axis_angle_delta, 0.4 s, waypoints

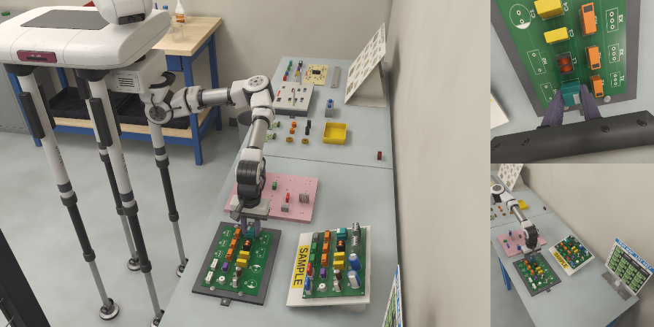R 639 -326 22, 0 0 -100, -100 0 0, 27. Base. Camera 885 -1240 952, -22 78 -58, 97 24 -4

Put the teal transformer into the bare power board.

position: 0.0 0.0 -0.8; gripper: 1.7
